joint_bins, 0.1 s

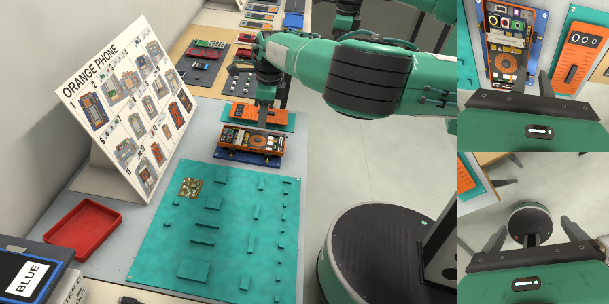R joints 92 36 -79 124 97 -99 88, 439 -105 959, 0 0 -100, 0 -100 0, 110. L joints 106 40 -115 104 99 -73 69, 577 195 862, 0 0 -100, 16 -99 0, 25. Torso joints 537. Base. Camera 423 982 1406, 23 -73 -64, -94 -34 6

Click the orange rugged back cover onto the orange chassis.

128 128 128 128 128 128 128 255 125 118 131 123 129 127 133 60 128 128 128 128
